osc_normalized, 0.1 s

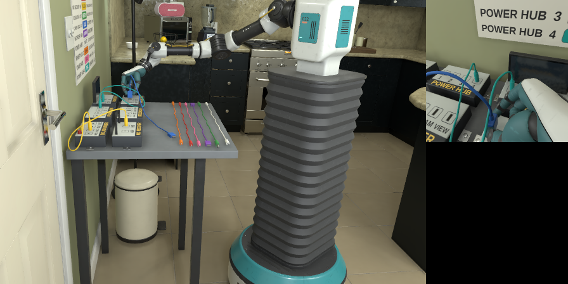R 501 -602 938, 34 51 -79, 86 -51 4, 7, tips 15 33 124, 15 64 125, 7 45 62, -11 43 55, -22 42 51. Base. Camera 1391 872 1338, -65 -68 -34, -73 68 6

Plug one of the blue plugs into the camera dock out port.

[-0.001, -0.006, 0.000, 0.001, 0.000, -0.014, 1.00, 0.000, 0.000, 0.000, 0.000, 0.000, 0.000, 0.000, 0.000, 0.000, 0.000, 0.000, 0.000, 0.000, 0.000, 0.000, 0.000, 0.000, 0.000]
